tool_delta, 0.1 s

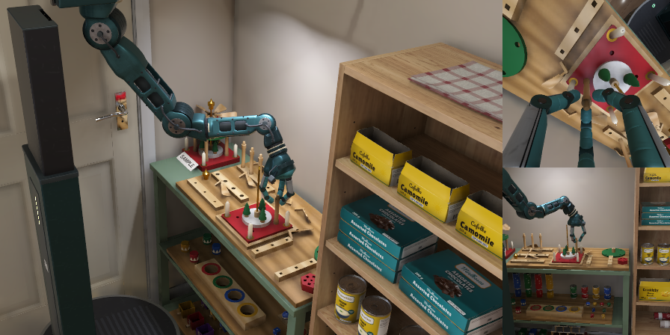R 124 1057 1663, 1 100 1, -67 0 74, 23, tips 0 -20 153, 17 10 152, -17 10 152. Base. Camera 1193, 2 50 87, 100 -4 0

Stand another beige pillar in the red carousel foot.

R500500485500500500501t500500500i500500500m500500500
